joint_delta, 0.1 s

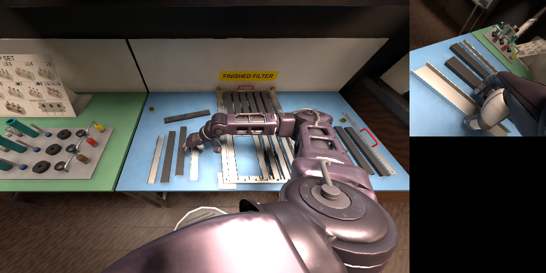R joints 55 53 -82 116 69 -44 -10, 402 -81 30, 0 1 -100, 34 94 1, 40, tips 13 13 105, 20 66 105, 5 66 105, -8 34 56, -18 33 50. Torso joints 665. Base. Head -20 56. Camera 118 -27 574, 53 -19 -83, -34 -94 0

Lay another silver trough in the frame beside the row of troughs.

R486493494487481509498501t500500500i500500500m500500500r500500500l500501499 B500500500 E501500
